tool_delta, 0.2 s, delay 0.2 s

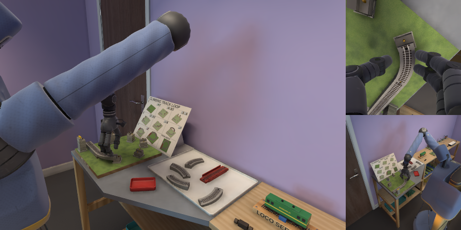R -303 480 967, 0 100 1, -31 1 -95, 42, tips 0 -33 176, 15 32 178, -15 32 178. Camera 566, 1 29 96, 100 -2 0

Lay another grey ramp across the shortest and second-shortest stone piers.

R590493469521504510501t500500500i500500500m500500500
